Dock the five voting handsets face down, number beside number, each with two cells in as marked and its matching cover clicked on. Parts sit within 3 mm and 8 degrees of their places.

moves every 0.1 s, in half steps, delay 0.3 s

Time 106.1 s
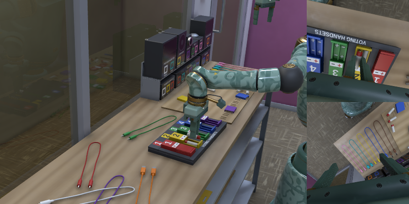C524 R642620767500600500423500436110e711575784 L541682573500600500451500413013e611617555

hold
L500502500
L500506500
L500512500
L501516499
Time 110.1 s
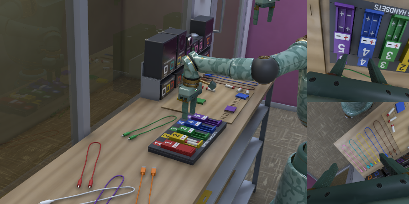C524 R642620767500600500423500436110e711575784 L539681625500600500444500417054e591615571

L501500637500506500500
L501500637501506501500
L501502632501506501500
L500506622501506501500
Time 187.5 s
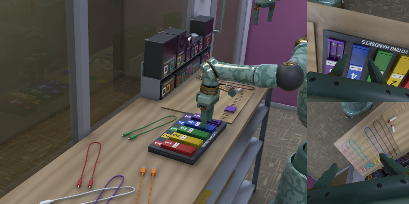C524 R642620767500600500423500436110e711575784 L556682602500600500452500413053e610615555

L546498620501506499500
L546498623
L546498623501504499500e423498570
L546500623500506500500
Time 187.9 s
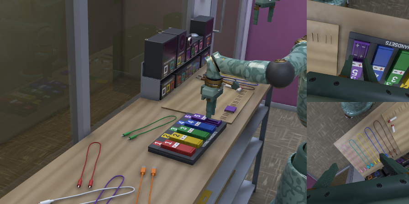C524 R642620767500600500423500436110e711575784 L565681625500600500449500414026e600615563

L546498623500506500500
L548502625501504499500
L545500625501504499500
L545498622503506500500e450494626
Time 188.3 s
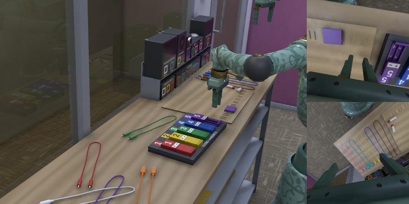C524 R642620767500600500423500436110e711575784 L573681648500600499446499416026e584614580

L546498623501506501500e459490629
L545498625501504501500e471492639
L545500625501504499500
L545498625501506499500
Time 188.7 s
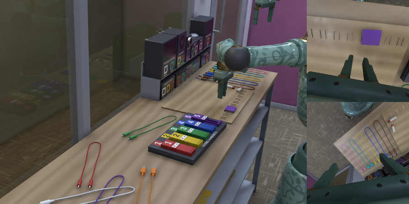C524 R642620767500600500423500436110e711575784 L583681673500600500443500418026e574613606

L546500623
L542504619503504500500
L538508609503504500500
L528514582503504500500
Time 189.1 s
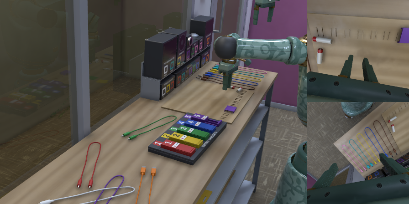C524 R642620767500600500423500436110e711575784 L593681699500600499440499420026e573613634

L518520552
L507514524
hold
hold
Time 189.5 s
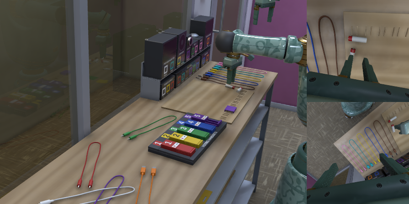C524 R642620767500600500423500436110e711575784 L601684718500600499438500421026e577615652

hold
hold
L500510500
L500520500
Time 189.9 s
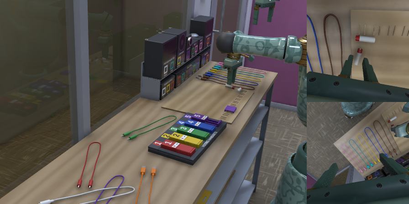C524 R642620767500600500423500436110e711575784 L601685720500600500438500421026e578616653

L500522500
L500516500
L499512499
hold
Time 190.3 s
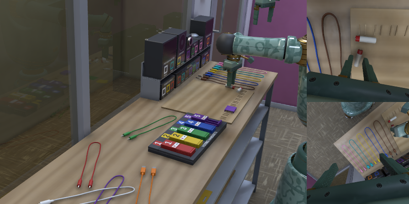C524 R642620767500600500423500436110e711575784 L601689720500600500438500421026e578618653

L500502500
hold
L501500499500500500483
L501498499
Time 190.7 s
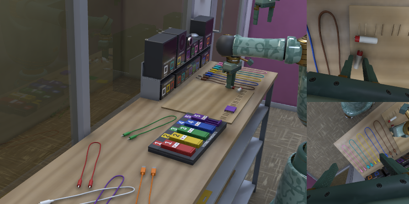C524 R642620767500600500423500436110e711575784 L601690720500600500438500421026e578619653

hold
hold
L500498500500500500495
L500500500500500500504
hold
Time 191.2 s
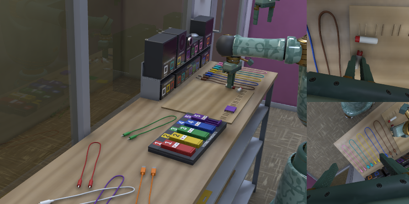C524 R642620767500600500423500436110e711575784 L601690720500600500438500421013e578619653

hold
L501498499
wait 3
L501476499
L499456496
L494454480
L487466459500498500500
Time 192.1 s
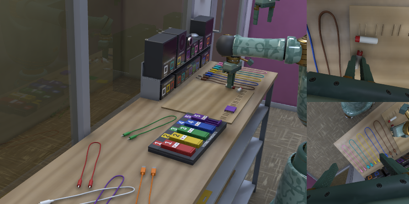C524 R642620767500600500423500436110e711575784 L601687720500600500438500421013e578618653

L473478422500496500500
L464486390500494500500
L459494371499494499500
L457498366497494500500
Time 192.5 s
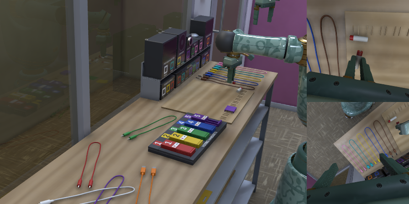C524 R642620767500600499423499436110e711575784 L597681709500600501440501420013e575613644

L457500366497494500500
L457500363497494500500
L455500361
L454500363499496501500
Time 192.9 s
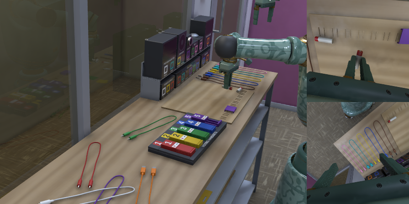C524 R642620767500600499423499436110e711575784 L587680682500600501443501418013e572612615

L455500364499494501500
L455500364497494500500
L454500363499494499500
L455500364500494500500
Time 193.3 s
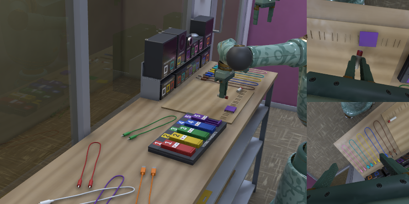C524 R642620767500600499423500436110e711575784 L579680658500600501446500416013e581613585

L457500368499494501500
L459502377497494500500
L468508408497496500500
L479514439
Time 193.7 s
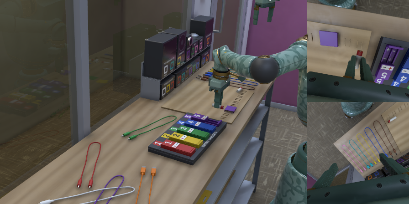C524 R642620767500600499423500436110e711575784 L569680630500600501449501414013e599615564

L489510469
hold
hold
hold
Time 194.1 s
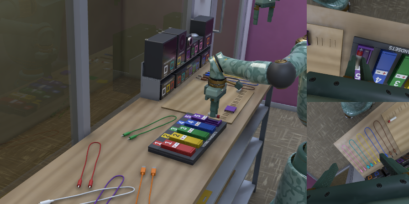C524 R642620767500600500423500436110e711575784 L564682616500600500451500413013e606615558

L500502500500498500500
L500506500
L500514500
L500518500
L500520500
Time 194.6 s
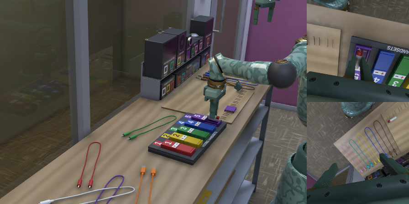C524 R642620767500600500423500436110e711575784 L564683616500600500452500413013e606615558

L500518500
L500514500
hold
hold
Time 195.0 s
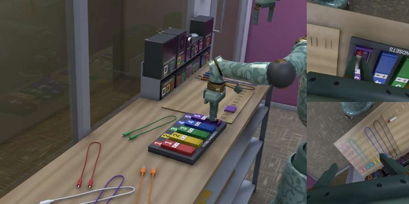C524 R642620767500600500423500436110e711575784 L564686616500600500452500413013e606615558

hold
L500500500
hold
hold
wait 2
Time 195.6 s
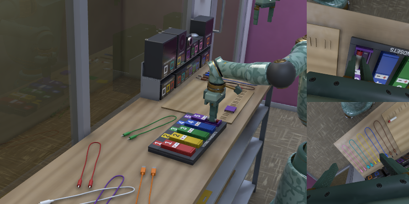C524 R642620767500600500423500436110e711575784 L564686616500600500452500413013e606615558

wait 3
L500498500500500500510
L500498500500500500506
hold
L501500499
L501498499
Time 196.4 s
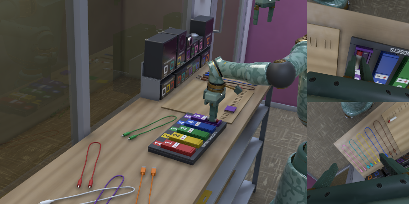C524 R642620767500600500423500436110e711575784 L564686616500600500452500413023e605615559

L501488499
L500478497
L496482487
L493494479
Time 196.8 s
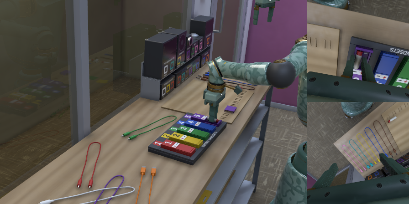C524 R642620767500600500423500436110e711575784 L564686616500600500452500413019e606615558

L494510483
L497522494
L500524500
L501524499
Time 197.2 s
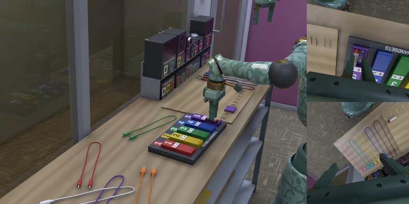C524 R642620767500600500423500436110e711575784 L563683613500600500452500412019e607614557

L500520497
hold
hold
L500514497
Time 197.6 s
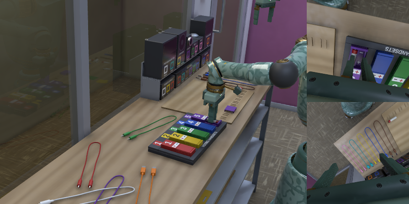C524 R643620767500600500423499436110e711575784 L563686613500600501452501413019e607614557

L500494497
L501476499499502501500
L508470517499508501500
L520478540499518501500
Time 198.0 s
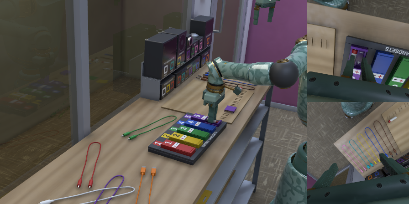C524 R642620767500600500423500436110e711575784 L563685613500600500452501413019e607614557

L537492574500534500500
L548498602500548500507
L556500619500556500500
L559498625500558500500
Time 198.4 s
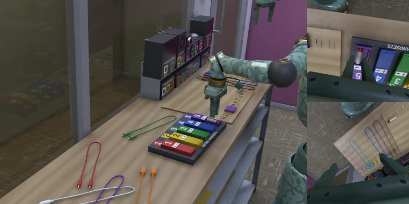C524 R642620767500600500423500436110e711575784 L567681621499600500441500420019e604614559

L560498626501558499500e416502595
L560500626501560499500
L559498625501560499500
L560500626501560499500
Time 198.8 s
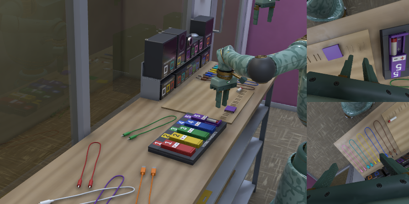C524 R642620767500600500423500436110e711575784 L580681650500600500411499455026e588615575

L560500626500558500500
L559500627500558500500
L560498629501560499500
L559498627501560499500
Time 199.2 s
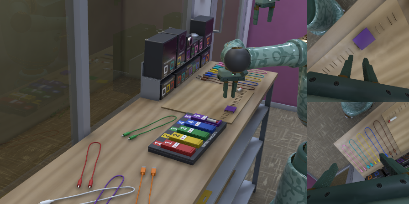C524 R642620767500600500423500436110e711575784 L591681672500600499400499490026e574616603

L558502623503558500500
L553508613503554500500
L541518586503540500500
L525522557503524500500
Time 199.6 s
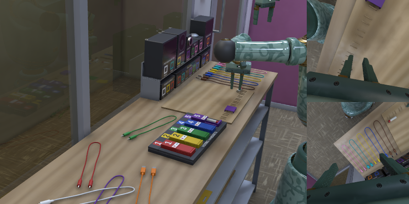C524 R642620767500600500423500436110e711575784 L606682701500600499407500537026e573618634

L510516527501512499500
hold
L500500500
hold
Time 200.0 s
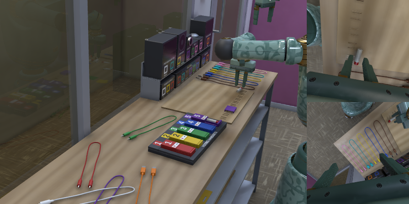C524 R642620767500600500423500436110e711575784 L611685711500600499414500552026e576622648

hold
L500510500
L500518500501502501500
L501520499
L501516499
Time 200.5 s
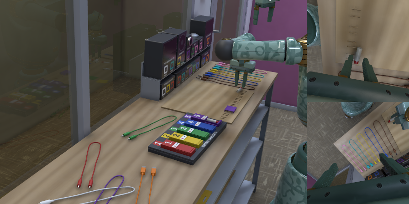C524 R642620767500600500423500436110e711575784 L610685711500600500414500552026e576622648

L500512500
L500506500
L500502500
hold
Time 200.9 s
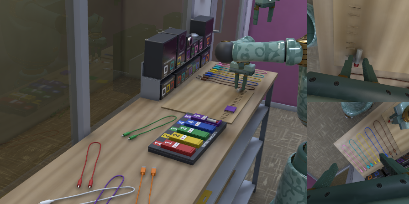C524 R642620767500600500423500436110e711575784 L611690711500600500415500552026e577625648

L499500499500500500483
hold
L501498499
hold
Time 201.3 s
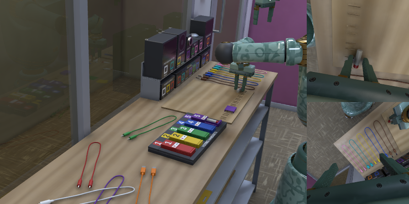C524 R642620767500600500423500436110e711575784 L610690711500600500415500552018e577625648

hold
L500498500500500500495
L500500500500500500504
hold
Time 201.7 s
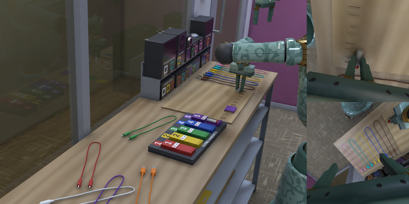C524 R642620767500600500423500436110e711575784 L610690711500600500415500552013e577625648

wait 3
L501476499
L499456496500498500500
L493454482500490500500
L483464460500480500500
L465476425500466500500
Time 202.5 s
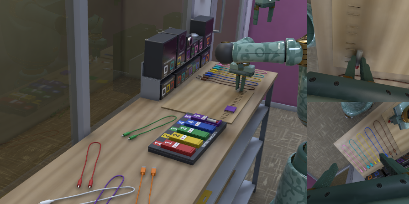C524 R642620767500600500423500436110e711575784 L610686711500600500415499552013e576622647

L451486397499454499500
L444494378499444499500
L442498371499440499500
L441500370497440500500
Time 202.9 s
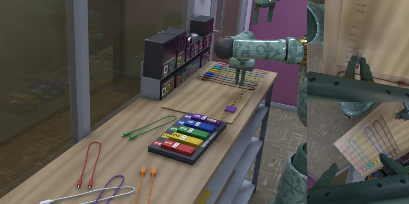C524 R642620767500600499423500436110e711575784 L603680698500600501405499532013e572617632

L441500370497440500500
L441500370497440500500
L441500370499440501500
L438500370499440501500
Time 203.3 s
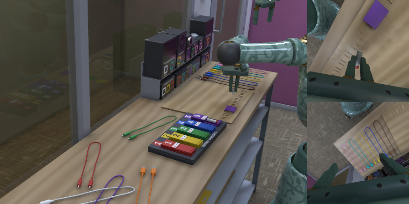C524 R642620767500600499423500436110e711575784 L593680675500600501400500495013e575615601

L438500370499440501500
L438500370499440499500
L440502371499440499500
L441502373497442500500
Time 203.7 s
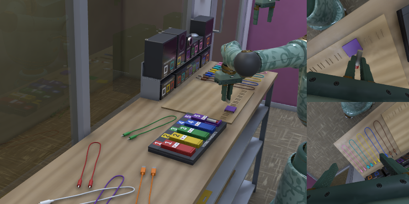C524 R642620767500600499423500436110e711575784 L580680648500600501411500454013e589615573

L445502382499448501500
L458508409499460501500
L472514441499472501500
L487510470e510506493
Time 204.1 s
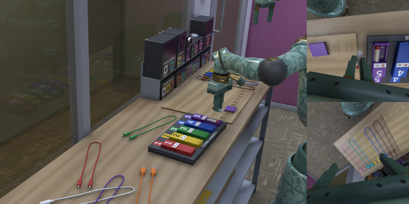C524 R642620767500600500423500436110e711575784 L567680623500600501437501422013e605614559

L496502490
hold
hold
L500502503
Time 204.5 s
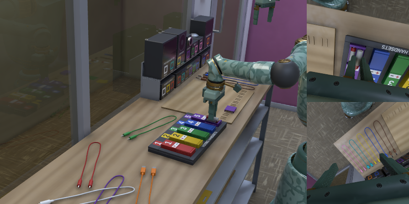C524 R642620767500600500423500436110e711575784 L562682612500600501451500413013e608615557

L500502503499500499500
L500504503
L500504500
L500510500
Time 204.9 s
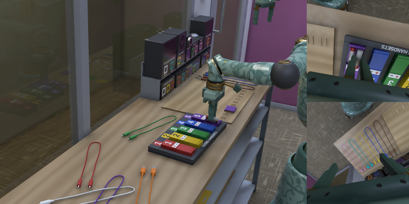C524 R642620767500600500423500436110e711575784 L562683612500600500451500413013e608615557

L501514499
L500516500
L500516500
L500514500
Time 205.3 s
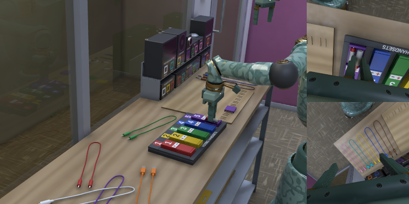C524 R642620767500600500423500436110e711575784 L562685612500600500451500413013e607615557

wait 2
L501506499
L501502499500498500510
L501500499500500500506
L501498501500500500500
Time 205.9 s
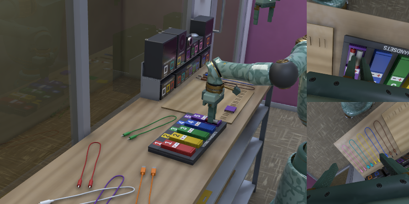C524 R642620767500600500423500436110e711575784 L562685612500600500451500413013e607615557

L501488501
L501478501
L507482510
L513492518
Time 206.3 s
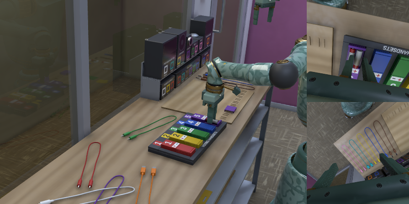C524 R642620767500600500423500436110e711575784 L562685612500600500452500413023e607615557

L511510517
L506524506
L501528499
L501528499
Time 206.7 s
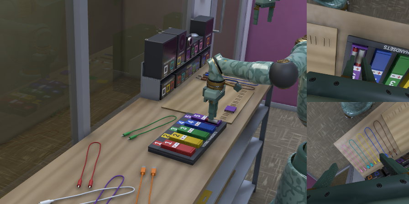C524 R642620767500600500423500436110e711575784 L564683615500600500452500413019e607614558

L503522500
hold
hold
hold
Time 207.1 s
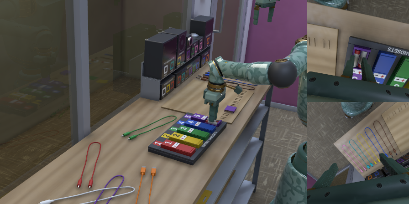C524 R642620767500600500423500436110e711575784 L564686615499600499452499412019e606614558

L501496501
L503476503503502497500
L508470511501512499500
L518478524501528499500
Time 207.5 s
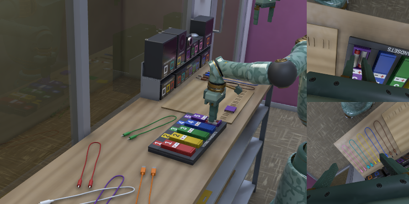C524 R642620767500600500423500436110e711575784 L564685615499600499452499412019e606614558

L531492548501552499500
L542498565500572500535
L549500578500584500500
L554498582500590500500
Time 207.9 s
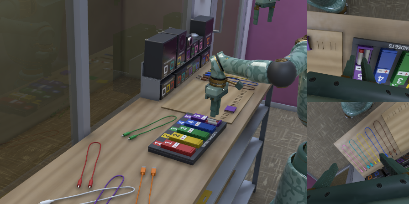C524 R642619767500600500423500436110e711575784 L567681620500600500435500424019e605614559

L555498584501592499500
L554500582501592499500
L552504581501588499500e442502563
L549508575501582499500e446502568
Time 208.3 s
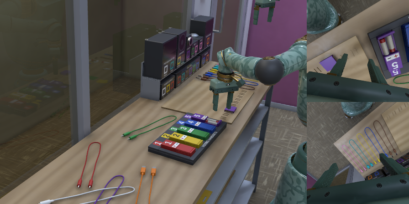C524 R642620767500600500423500436110e711575784 L578681637500600499403500477054e595615567

L535516555501562501500e460502554
L524522533501538499500
L511514514501518499500
L504504504
